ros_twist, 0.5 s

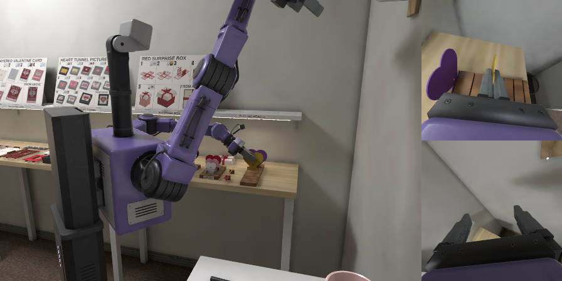R 547 -277 674, 89 -11 -44, -25 -93 -27, 94. L 679 87 88, 51 -64 -58, -78 -62 -1, 5. Base. Camera -241 -913 496, 55 80 -23, 83 -56 0

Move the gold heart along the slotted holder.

right_twist: {linear: {x: 0.000, y: 0.000, z: 0.000}, angular: {x: 0.00, y: 0.00, z: 0.00}}
right_gripper: {position: 0.094}
left_twist: {linear: {x: 0.000, y: 0.000, z: -0.005}, angular: {x: 0.01, y: 0.02, z: 0.00}}
left_gripper: {position: 0.000}
cmd_vel: {linear: {x: 0.000, y: 0.000}, angular: {z: 0.000}}
